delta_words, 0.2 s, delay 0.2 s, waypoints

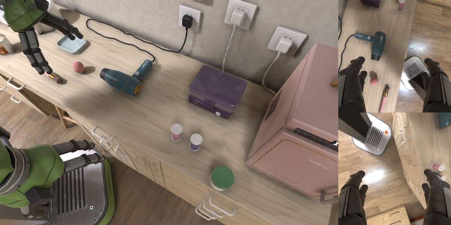R -216 415 86, 0 99 15, 72 -10 68, 126, tips 18 -74 147, 18 74 147, -18 74 147, -18 -74 147. L -318 414 437, 34 92 -17, -33 -5 -94, 126, tips 18 74 147, 18 -74 147, -18 -74 147, -18 74 147. Camera 653, -2 87 49, 100 2 0

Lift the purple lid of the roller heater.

R down 40 tipaway 0 L down 40
